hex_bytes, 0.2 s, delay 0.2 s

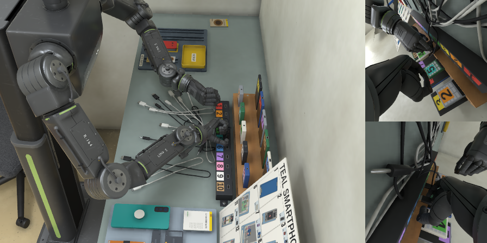R 160 1065 989, 90 43 -6, 10 -6 99, 13, tips 14 22 90, 14 57 91, 5 36 63, -8 34 55, -18 33 48. L 137 1004 1118, 98 14 13, -13 -1 99, 0, tips 15 -33 90, 16 -43 91, 6 -37 57, -9 -35 51, -18 -34 46. Base. Camera 1109, 0 71 71, 100 0 0

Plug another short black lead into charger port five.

7D38017F17FA7DF7D9D53800800800800800800800800800800800800800800800800800800800800800FFF800800800800800800800800800800800800800800800800800800
